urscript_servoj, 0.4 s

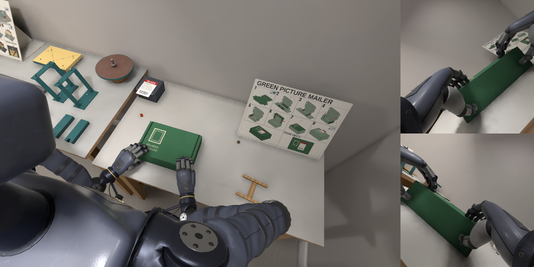R joints 41 37 -123 103 -75 -80 126, 377 -70 60, 71 34 -61, 55 27 79, 48, tips 15 18 124, 21 81 125, 4 82 125, -12 83 121, -28 86 109. L joints 35 44 -117 103 -80 -78 128, 373 108 58, 73 -31 -61, -55 26 -79, 57, tips 14 -11 124, 21 -83 125, 4 -84 125, -12 -83 122, -27 -87 109. Torso joints 808. Base. Camera 81 -221 885, 51 13 -85, 32 -95 4
servoj([0.7109, 0.6495, -2.1508, 1.7918, -1.3046, -1.4006, 2.2067]) # right
rq_move(128) # right
set_thumb([0.015, 0.018, 0.124]) # right
set_index([0.021, 0.081, 0.125]) # right
set_middle([0.004, 0.082, 0.125]) # right
set_ring([-0.012, 0.083, 0.121]) # right
set_little([-0.028, 0.086, 0.109]) # right
servoj([0.6182, 0.7640, -2.0502, 1.8009, -1.4027, -1.3533, 2.2327]) # left
rq_move(103) # left
set_thumb([0.014, -0.011, 0.124]) # left
set_index([0.021, -0.083, 0.125]) # left
set_middle([0.004, -0.084, 0.125]) # left
set_ring([-0.012, -0.083, 0.122]) # left
set_little([-0.027, -0.087, 0.109]) # left
set_torso([0.808])
set_base([0.000, 0.000, 0.0000])

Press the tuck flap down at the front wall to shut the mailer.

servoj([0.8292, 0.8013, -2.1766, 2.1380, -1.0956, -1.3153, 1.9923]) # right
rq_move(135) # right
set_thumb([0.015, 0.012, 0.124]) # right
set_index([0.021, 0.075, 0.124]) # right
set_middle([0.004, 0.076, 0.124]) # right
set_ring([-0.012, 0.084, 0.121]) # right
servoj([0.7116, 0.9449, -2.0623, 2.1524, -1.1948, -1.2273, 2.0095]) # left
rq_move(113) # left
set_thumb([0.014, -0.010, 0.124]) # left
set_index([0.021, -0.079, 0.125]) # left
set_middle([0.004, -0.080, 0.125]) # left
set_ring([-0.012, -0.084, 0.122]) # left
set_little([-0.027, -0.088, 0.109]) # left
set_base([0.000, 0.000, 0.0001])
